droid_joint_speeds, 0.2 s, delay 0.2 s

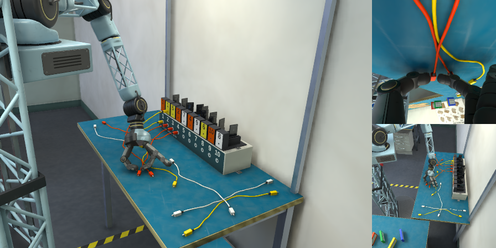R joints -35 86 -23 105 27 22 53, 446 -17 815, -33 -42 -85, 61 -78 15, 13, tips 0 -20 158, 30 125 157, 0 17 160, -30 124 157. Torso joints 841. Camera -369 -868 1493, 74 56 -37, 61 -79 4

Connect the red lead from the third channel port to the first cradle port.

[0.00, 0.01, 0.00, -0.01, 0.00, 0.01, 0.00, 1.00, 0.000, 0.000, 0.000, 0.000, 0.000, 0.000, 0.000, -0.010, 0.000, 0.000, 0.000, 0.000, 0.000]
